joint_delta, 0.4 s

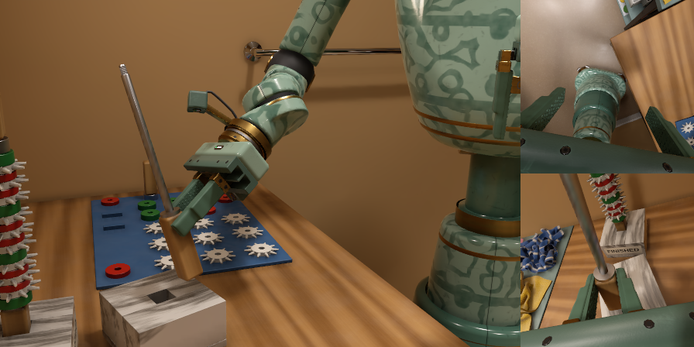R joints -10 27 -6 107 146 62 53, 437 -414 158, 72 -39 -58, -59 -79 -20, 25. L joints 94 12 -109 106 111 -86 119, 349 4 282, 0 0 -100, -1 -100 0, 110. Torso joints 498. Base. Camera 977 -145 393, -92 -28 -28, -29 96 1

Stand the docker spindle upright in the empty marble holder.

R526514508425540428517475 L500501500501500500500500 B500500500
